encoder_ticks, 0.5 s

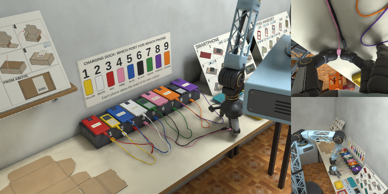R joints 60 76 16 122 46 -31 -41, 355 -309 6, -4 -13 -99, 52 -85 9, 5, tips 0 -17 157, 30 113 166, 0 11 158, -30 109 169. Torso joints 793. Base. Camera 16 808 822, 52 -71 -48, -83 -55 -8
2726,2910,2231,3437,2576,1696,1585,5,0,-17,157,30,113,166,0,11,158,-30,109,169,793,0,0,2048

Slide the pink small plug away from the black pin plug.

2759,2930,2234,3490,2449,1621,1581,0,0,-10,154,30,98,175,0,0,154,-30,108,170,794,0,0,2048
